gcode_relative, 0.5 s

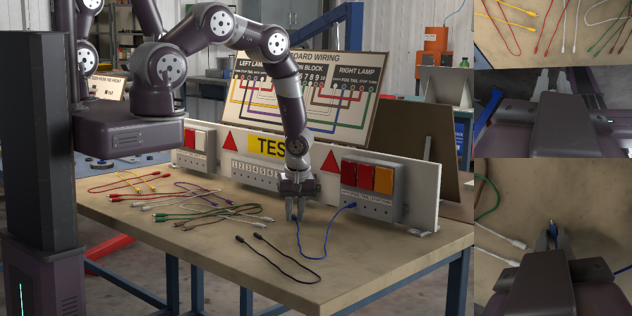R 479 -226 15, 15 19 -97, 77 -64 0, 21. L 303 210 266, -18 4 -98, -25 -97 0, 21. Base. Camera -748 -1298 530, 67 71 -21, 73 -69 0

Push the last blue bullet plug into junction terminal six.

T1 G91 G1 X0.2 Y0.4 Z-0.6 A0.0 B0.0 C0.0 S0.0
T2 G91 G1 X0.1 Y0.3 Z-0.1
